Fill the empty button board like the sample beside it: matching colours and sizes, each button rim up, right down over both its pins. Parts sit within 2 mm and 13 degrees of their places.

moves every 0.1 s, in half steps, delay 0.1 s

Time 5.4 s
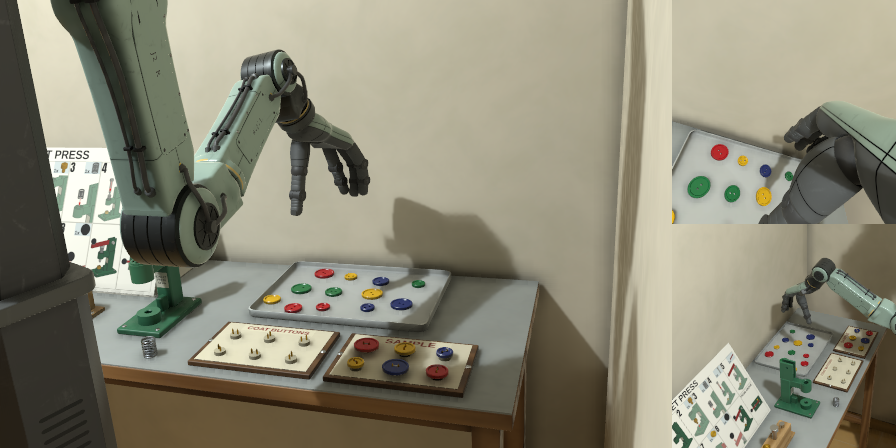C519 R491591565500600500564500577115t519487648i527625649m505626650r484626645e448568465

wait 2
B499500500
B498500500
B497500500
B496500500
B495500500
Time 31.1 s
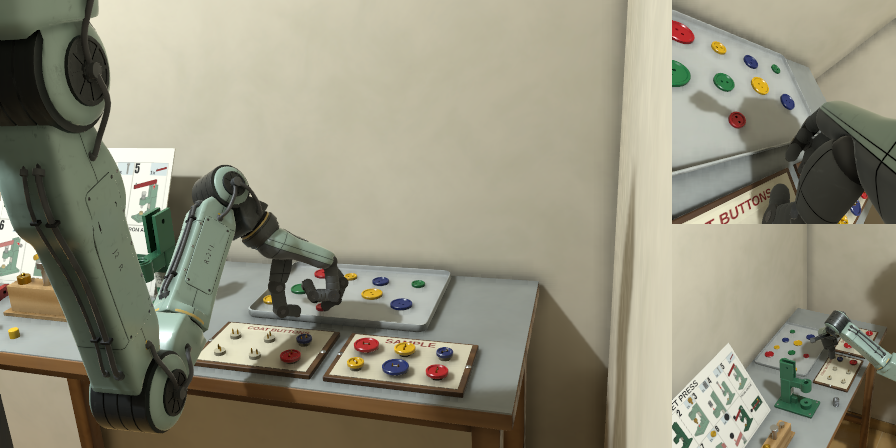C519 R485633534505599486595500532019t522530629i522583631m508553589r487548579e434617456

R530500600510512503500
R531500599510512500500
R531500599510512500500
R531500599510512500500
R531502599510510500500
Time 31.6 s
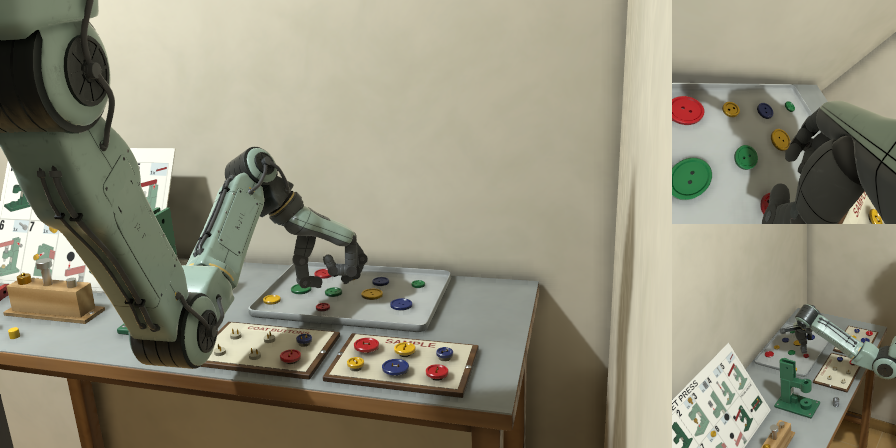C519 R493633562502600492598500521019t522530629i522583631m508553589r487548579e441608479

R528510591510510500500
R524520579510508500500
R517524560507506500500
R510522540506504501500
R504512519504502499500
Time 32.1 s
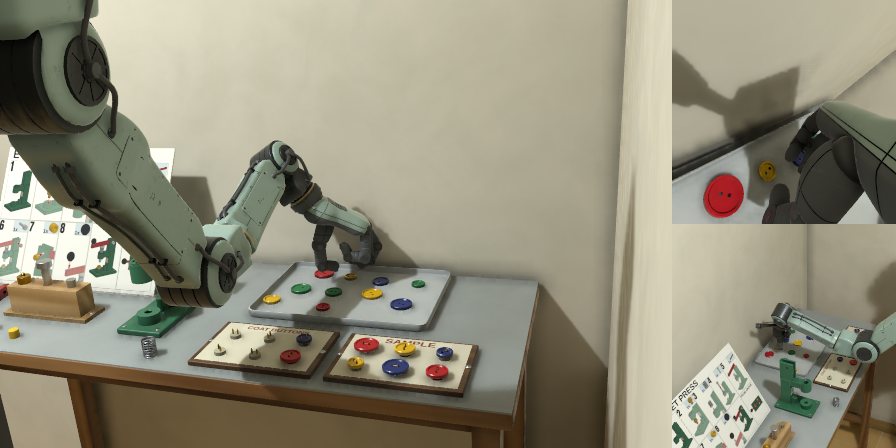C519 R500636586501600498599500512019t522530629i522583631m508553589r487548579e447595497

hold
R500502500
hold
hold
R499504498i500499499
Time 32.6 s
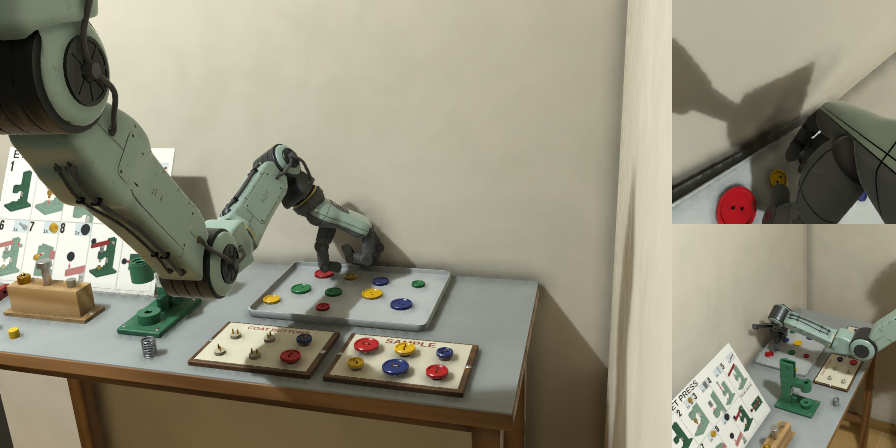C519 R501638588501600500599499511019t522530629i522583631m508553589r487548579e447594499

R499508498t500501500
R500512500
R500516500
R500514500
R500510500
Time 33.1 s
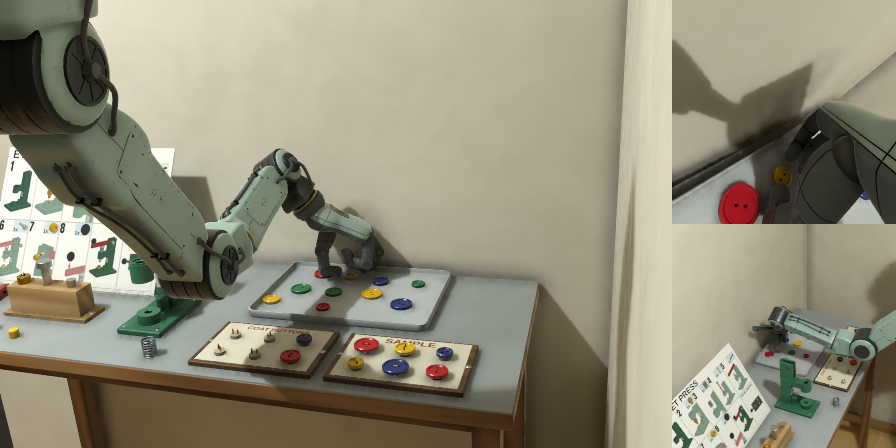C519 R501640588501600500599499511018t522530629i523583630m508553589r487548579e447594498

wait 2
R500500500
hold
Rt500501500i500499500
Rt500504500i501495501
hold
Rt500504500i501495500
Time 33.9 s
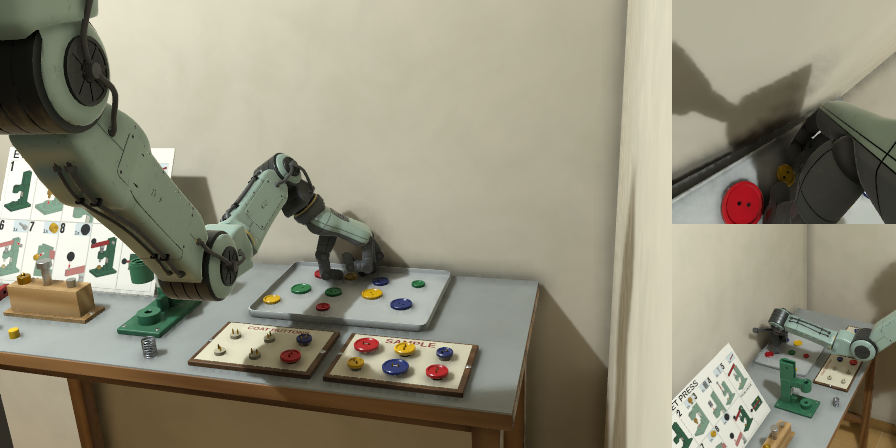C519 R501642588501600500599499511015t522533629i523580631m508553589r487548579e447594498

Ri500495500
Ri500495500
Rt500499500i500499500
Rt500500499i500498499
R498500501t500502498i500498498m500500497r500500497
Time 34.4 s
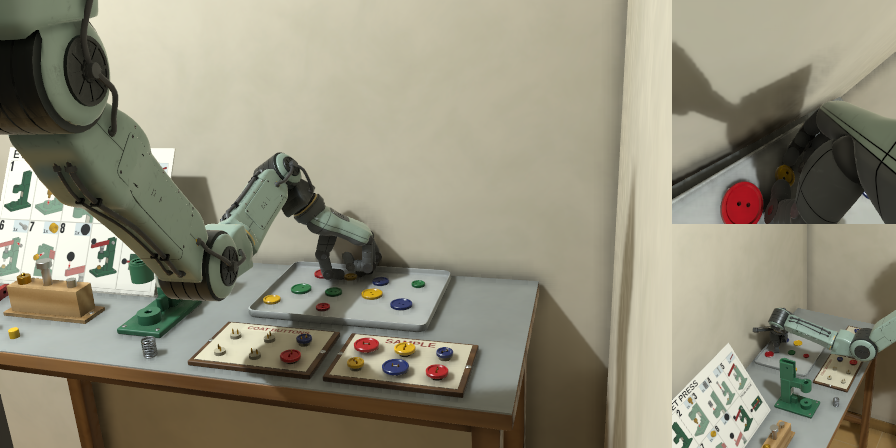C519 R501642588501600500599499511011t522534629i524575631m508553589r487548579e447594498

R501488502t501504498i501496498m500500496r500500496
R500474500
R495468494500494500500i501495499m500500496r500500497
R489470486500488500500t500504499m500500496r500500497
R482474476500482500500i501495498m500500496r500500497
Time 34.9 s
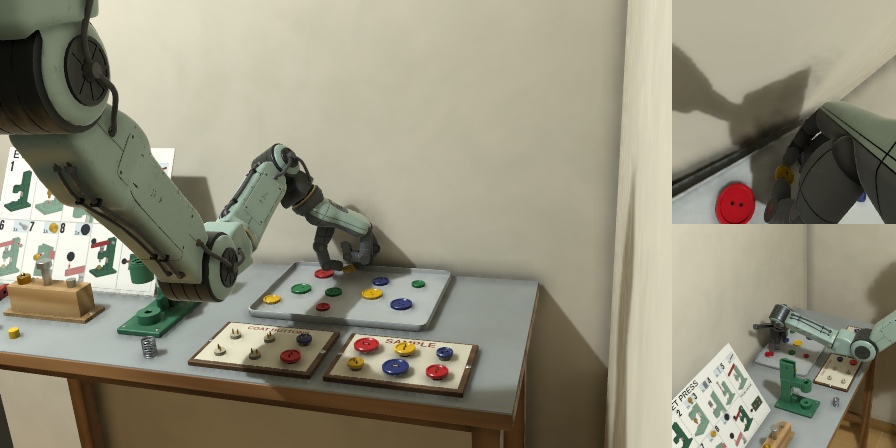C519 R500636587501600500599499514009t523535628i524575631m508553584r487548575e447595498

R477478469500474500500m500500496r500501497
R473488463500468500500m500500496r500501497
R471498457498464501500t500505498i501494498r500501497
R468502457498464501500t500506497i501494497m500501497r500501497
R469500458500464500500
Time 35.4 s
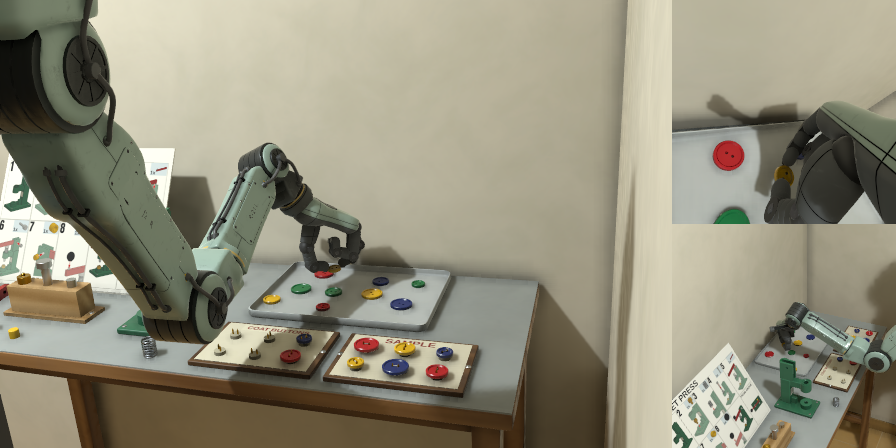C519 R493633578501600500591499542009t523535629i524574631m508553578r487550570e443604485

R469500458500464500500m500501498r500501498
R467502459500464503500r500502499
R467502459500464503500
R469500458500464500500
R469500458500464500500
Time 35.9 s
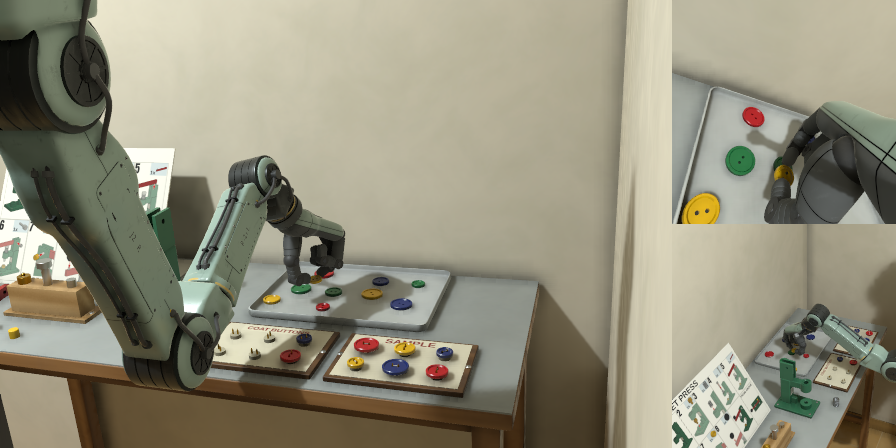C519 R484633566501600501571499570010t523535629i524575631m508554576r487552568e440612469

R468500457498464501500
R471500457498466501500
R469502458498466501500
R469502458500464503500
R469500458500464503500
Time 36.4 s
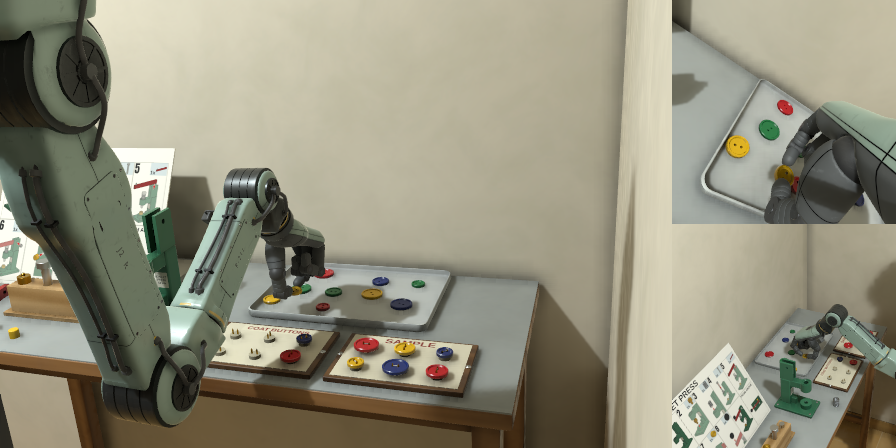C519 R475633554501600501543499590010t523535629i524575631m508554576r487552568e437616456

R469500458498464501500
R469502458498464501500
R469500458500464500500
R469500458498464501500
R469500458500464503500
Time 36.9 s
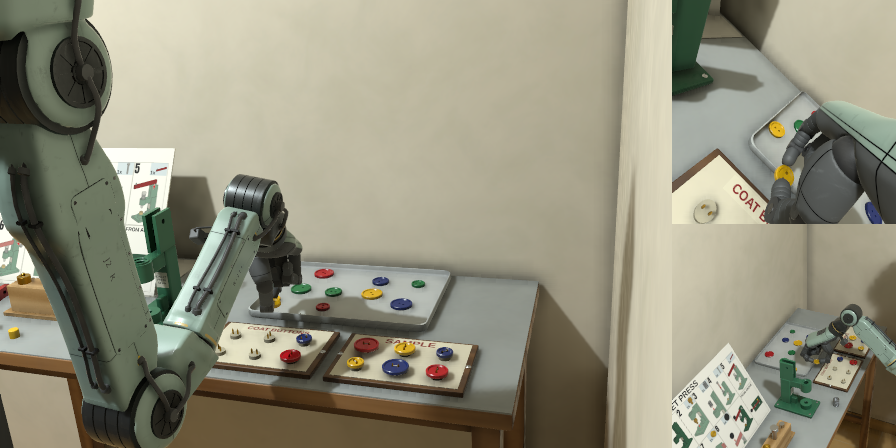C519 R466633542501600501509499600010t523535629i524575631m508554576r487552568e434618445

R469502458500464503500
R469502458498464501500
R469500458498464501500
R469500458498464501500
R469502458498464501500
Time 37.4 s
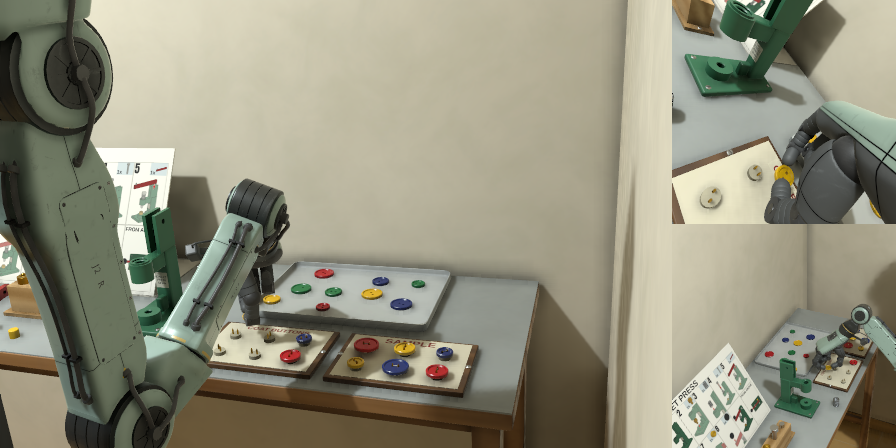C519 R457632531500600502474498596010t523535629i524575631m508554576r487552568e431619439

R469500458498464501500
R469502458498466501500
R471506461498468501500
R475508466497470500500
R482510476497478500500
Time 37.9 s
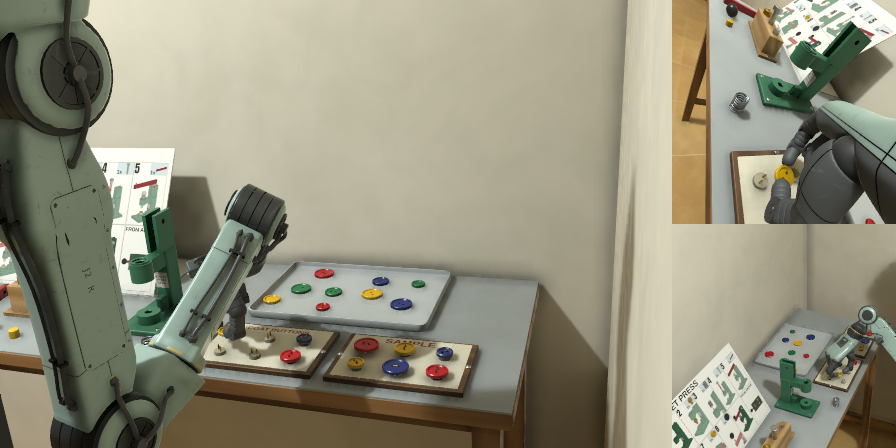C519 R448633519500600502444499583010t523535629i524575631m508554576r487552568e429619435

R488510484498486501500
R496506491t500505498
R499502498498498501500t500503499i500496498
Rt500502499i500497499m500500501r500499501
Rm500499502r500499502
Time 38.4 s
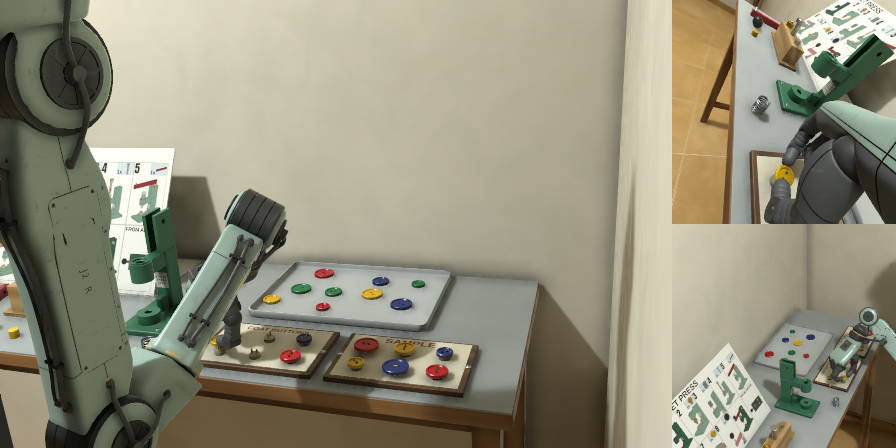C519 R446635516500600501436499577010t523535629i524574631m508554576r487552568e428619433

Rm500499503
R500502500492502493500r500499502
R500506503488504487500
R498508504491504492500
R500508503
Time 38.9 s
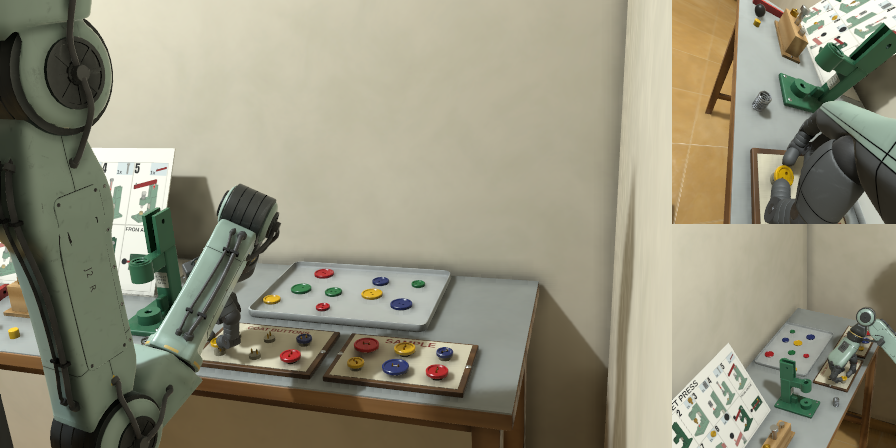C519 R446636516505600495438507578009t523535629i524574631m508553579r487550570e429619435

R502508499
R500510497
R500510500
R500506500
R500504500
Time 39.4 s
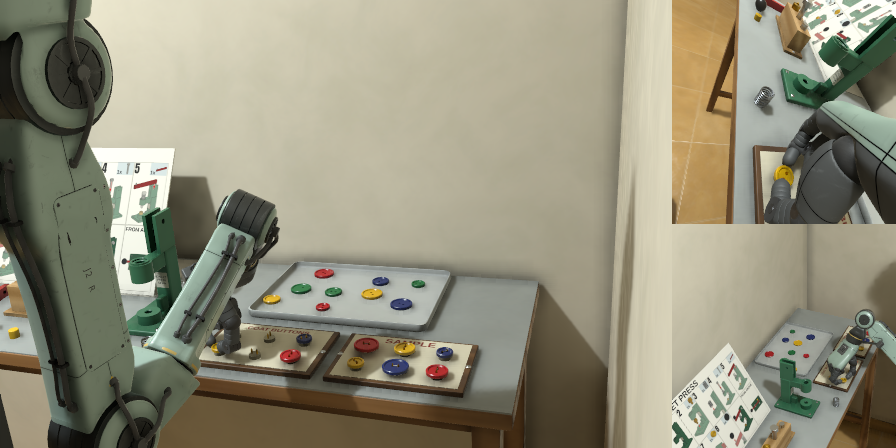C519 R446638517505600494438508578009t523535629i524574631m508553579r487550570e428619434

hold
Ri501496498m500500501
Rt500503499m500501500
Rm500500499r500500499
Rt500501500i500499500m500500499r500500499
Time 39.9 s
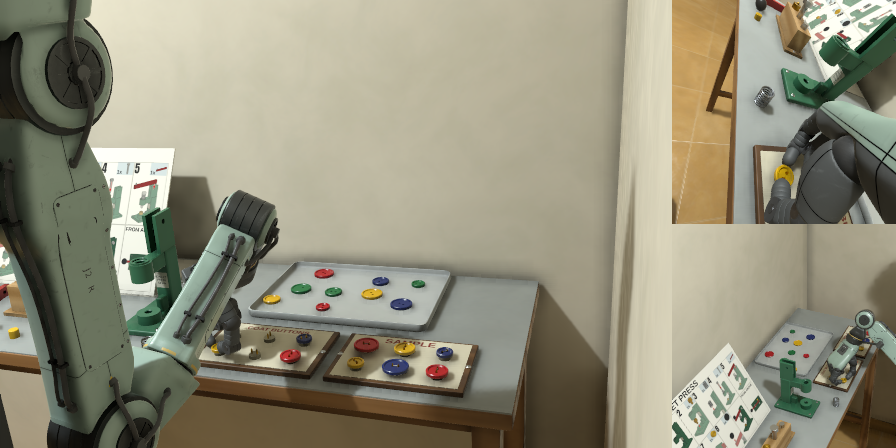C519 R446638516505600494438508578010t523535629i524575631m508553579r487550570e428619434

Rt500499500i499500500r500500501
Ri500501500r500500501
R500498500t500498500i500502500
R500486500
R503476500t500497500i499505500m500499503r500499502
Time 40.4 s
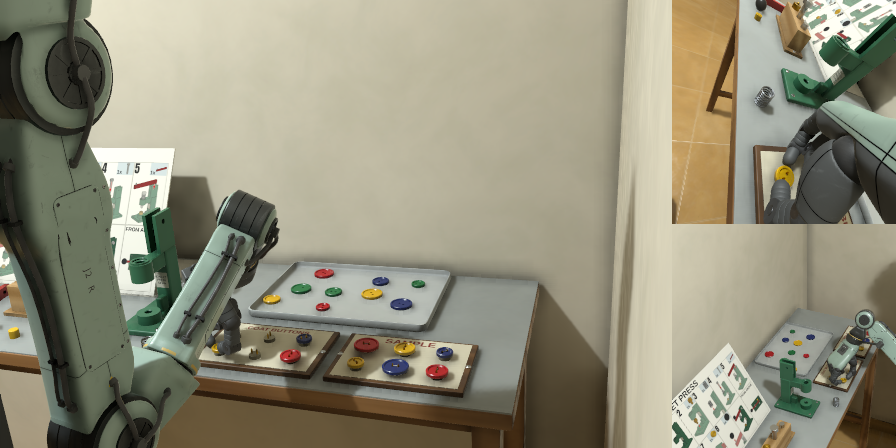C519 R446638516505600494438508578012t523534629i524576631m508553578r487550571e428619434

R515474506500504500500t500494500i499507500m500499506r500499505
R529476516500508500500t500491502i499510500m500500507r500499506
R551486525500514500500t499491500i499509499m500500507r500499506
R569496533501520502500t499496499m500500505
R581500539501524502500
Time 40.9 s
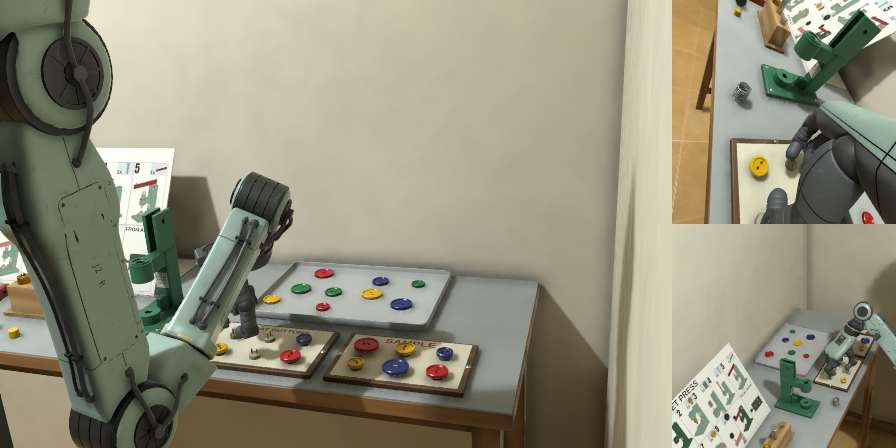C519 R455633521505600494445507583027t522523630i522588630m508552587r487549578e432619440

R589500543503526500500m500500502r500500501
R593500545504528499500r500500501
R592500544503528500500
R592500544503526500500
R593500545504526499500
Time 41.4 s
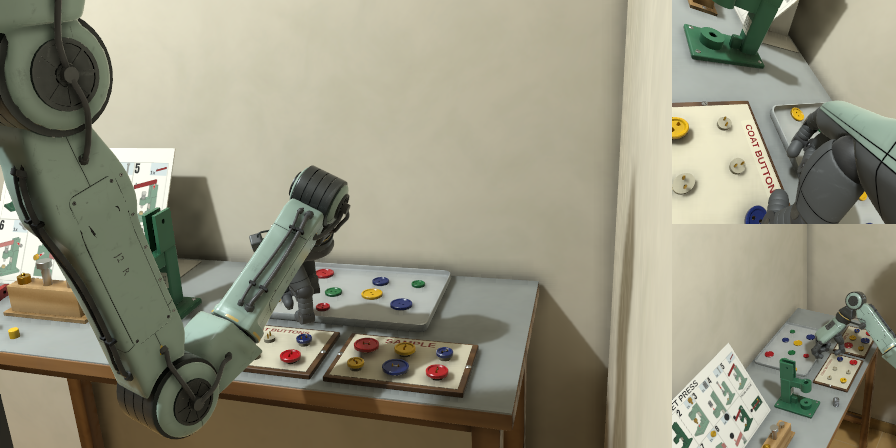C519 R480633533501600495468505594028t522524628i522589630m508552590r487548579e443617451

R593500545504528499500
R592500544503528498500
R591500545503528498500
R591502545506528498500
R585510541505526496500
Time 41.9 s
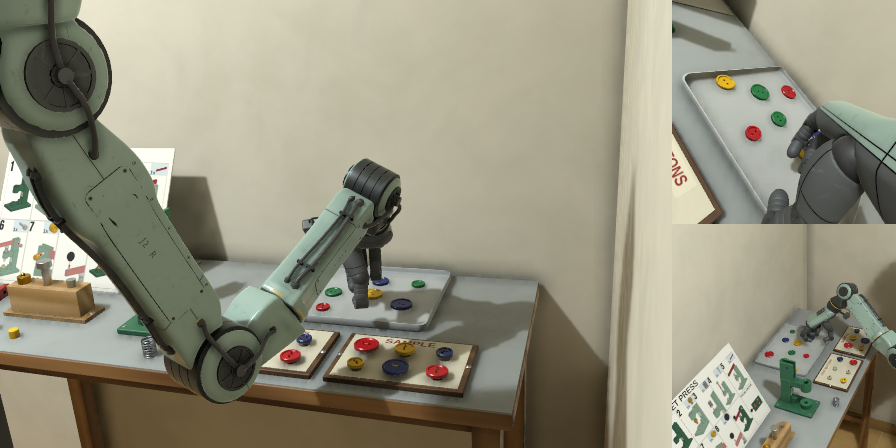C519 R506633545499600498493502600028t522524628i522589630m508552590r487548579e456611461

R573520535503522498500
R555524527503516498500
R536520518503512498500
R517512510
hold
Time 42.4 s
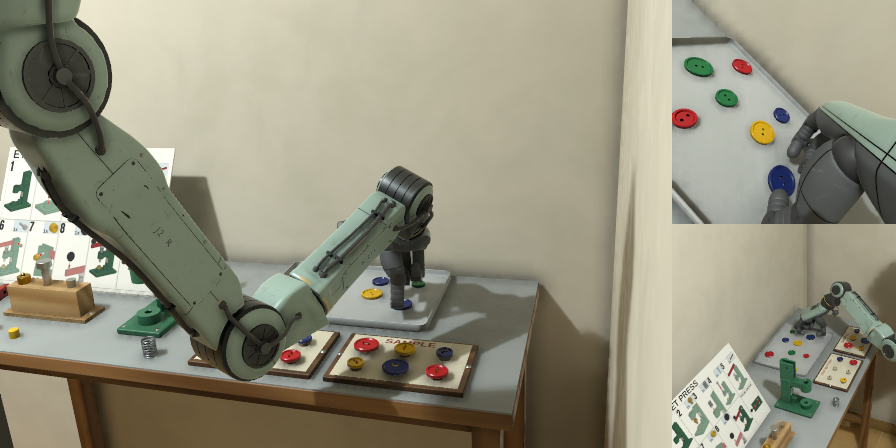C519 R522638553499600500510500600028t522524628i522589630m508552590r487548580e464607466

hold
hold
R500504500
R502508499
R502512499
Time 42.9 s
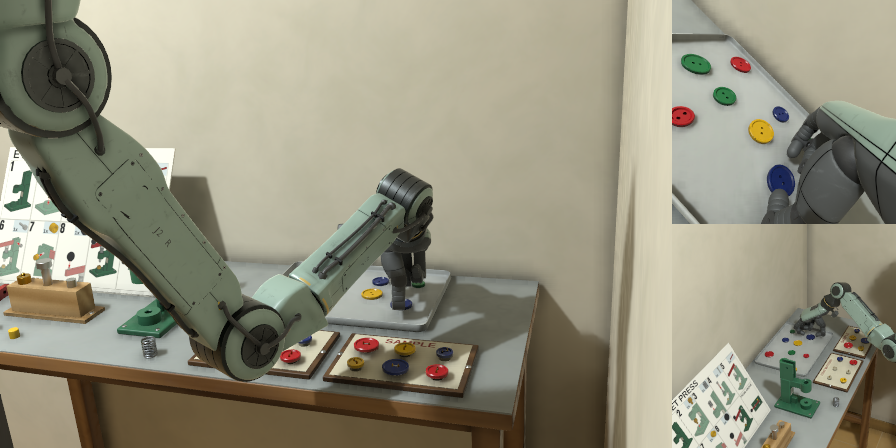C519 R522638553500600501510499600028t522524628i522589630m508552590r487548580e464607466

R500514500
R500514500
R500510500
R500506500
hold
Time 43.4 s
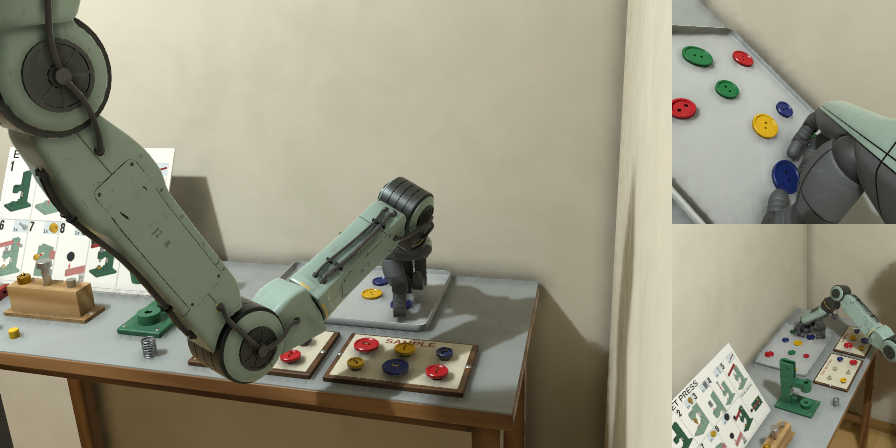C519 R522642553500600501510499600028t522524628i522589630m508552590r487548580e463608466

hold
Rt500502500i500499500
Rt500505500i500495500
hold
Rt500504500i500496500
Ri500496500
Rt500502500i500496500
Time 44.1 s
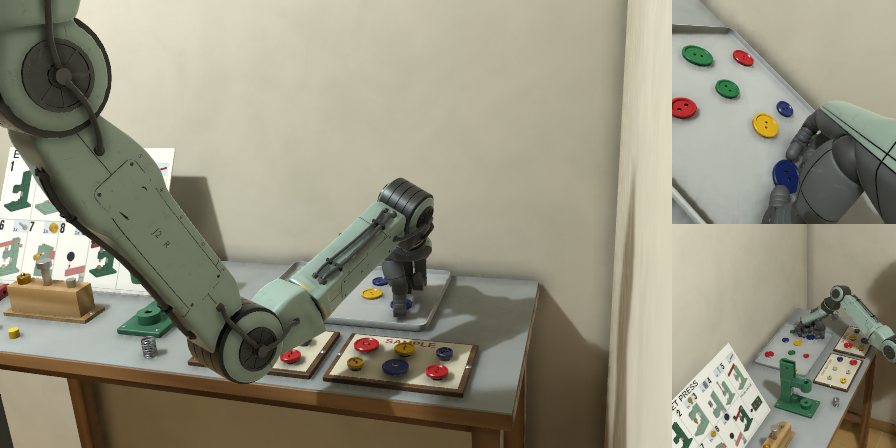C519 R522642553500600501510499600020t522529628i523584630m508552590r487548580e463608466

Rt501499500i500500501
Rt501500499i500499499m500500499r500500499
Rt501502499i501497499m500500496r500500497
Rr500500496
R498498501t500503499i501496499m500500496
R498488501t500504499i501495499m500500496r500500497
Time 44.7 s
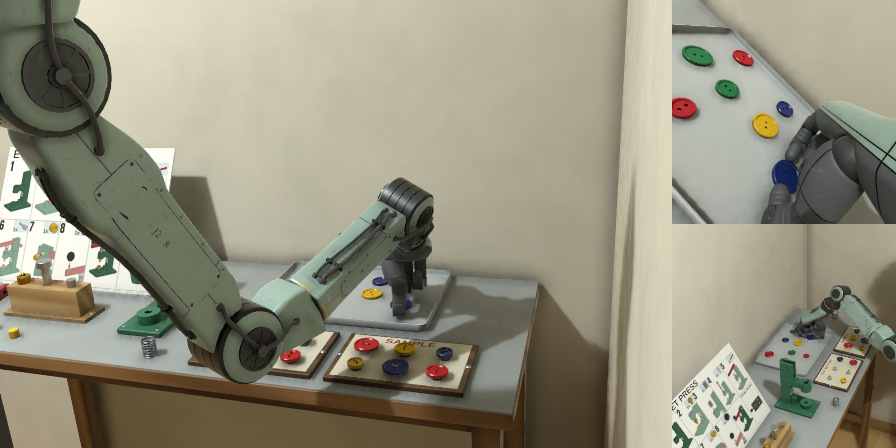C519 R522642553500600501510499600019t523529628i523582630m508552586r487548577e463608466

R499476498t500505499i501494498m500500496r500500497
R488468491500498500500i501493498m500500496r500500497
R473468480500494500500t500504499i500494499m500500496r500501497
R452474469500490500500i500495499r500501497
R435482456500488500500i500495498m500501497r500501497
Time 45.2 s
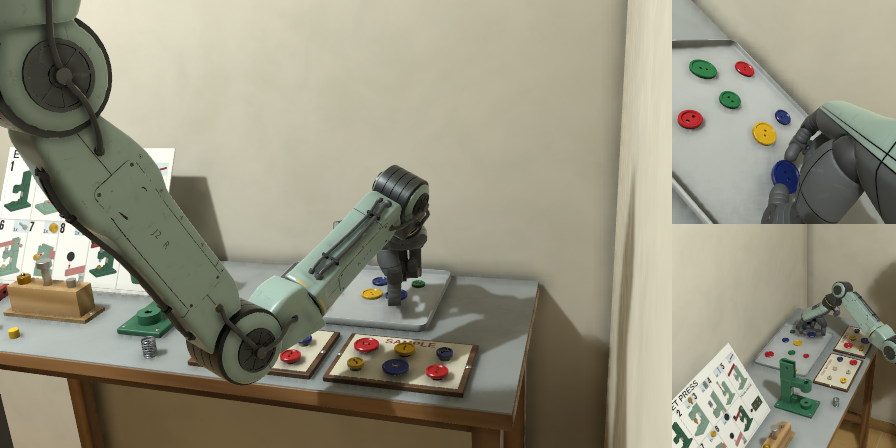C519 R519635551500600501508499600019t523529629i523582631m508552580r487549572e462608465

R422490448498484501500t500505498i501494498r500501497
R414496442498482501500t500506498m500501498
R413500440498482501500t500507497i501493497m500501498r500501498
R411502441500482503500r499502499
R411502441500482503500
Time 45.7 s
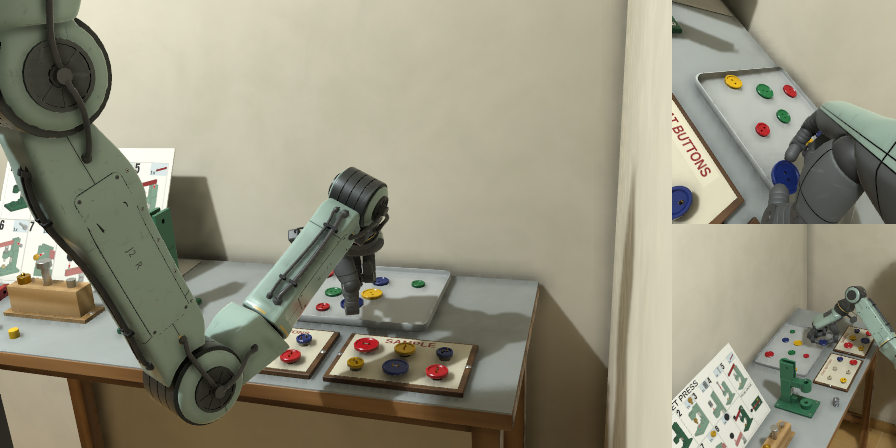C519 R498632536501600501493499600020t523529629i523582631m508554577r487550568e449615453

R411502441497482502500
R413502440497482502500
R413502440500482503500
R419504445500484503500
R430508452498484501500
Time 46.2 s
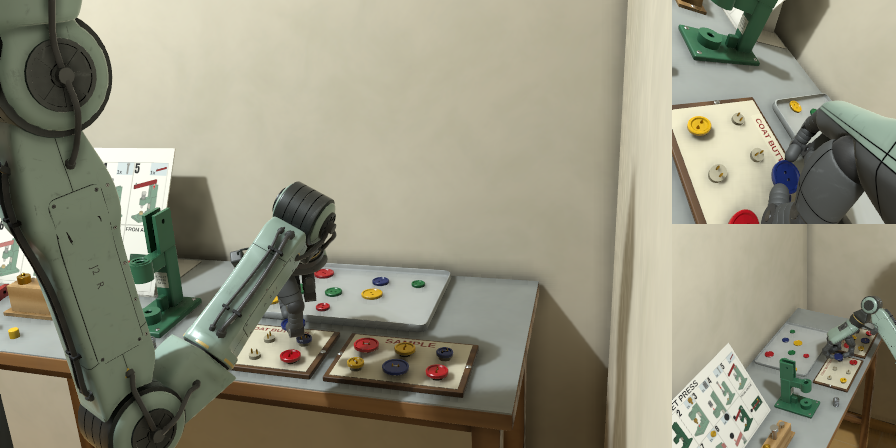C519 R473633520501600501477499597020t523529629i523582631m508554576r486552568e433619438

R447510465498488501500
R463510477498492501500
R482508489t500505498i501494497
R495504496t500503498i501496498
R500500500500500503500t500503499m500499501r501499501
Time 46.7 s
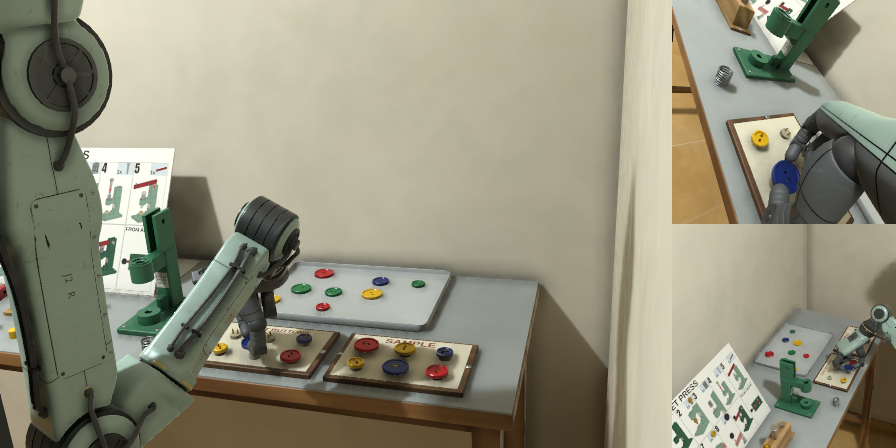C519 R460635511501600501468499595020t523529629i523582631m508554576r486552568e423619429

Rm500499502r501499502
Rm500499503
Ri500496499r500499502
R502504499498496501500
R503508498495494504500
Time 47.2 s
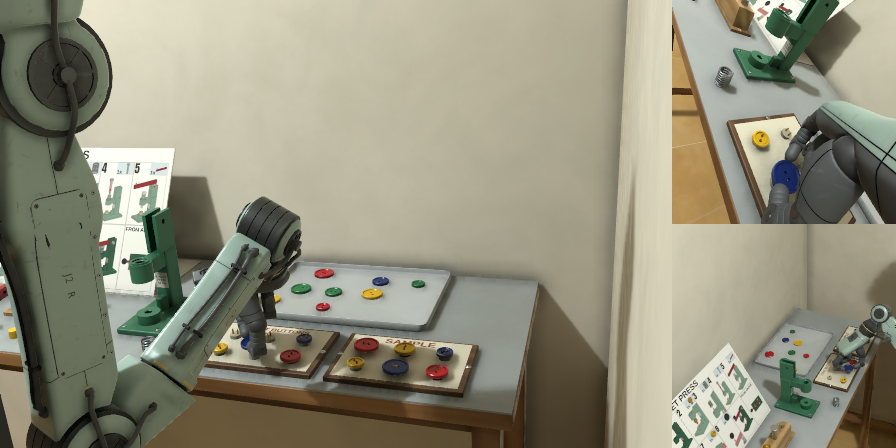C519 R460635511499600501468499595019t523529629i523582630m508553579r487551570e424619429

R502510499
R500510500
R499510498
R500508500
R500508500
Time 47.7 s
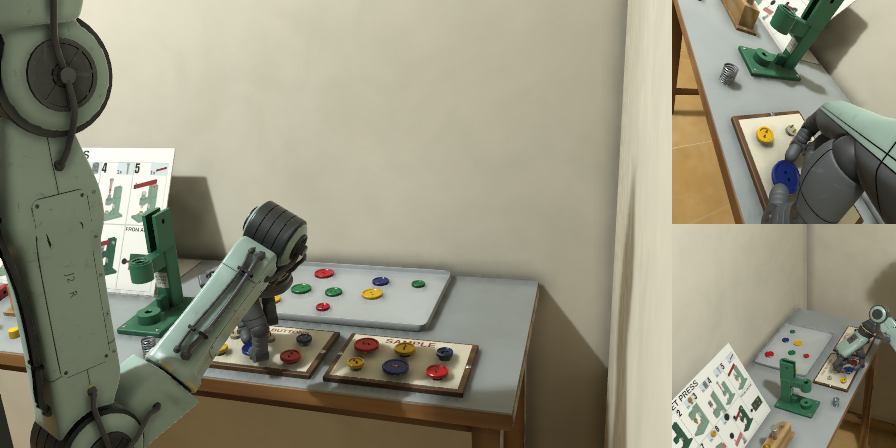C519 R461637511498600499465501594019t523529629i523582631m508553579r487550570e424619430

R500508500t499503499m500500501
hold
hold
R500502500t500502499i501497499
Rt500501500i500499500
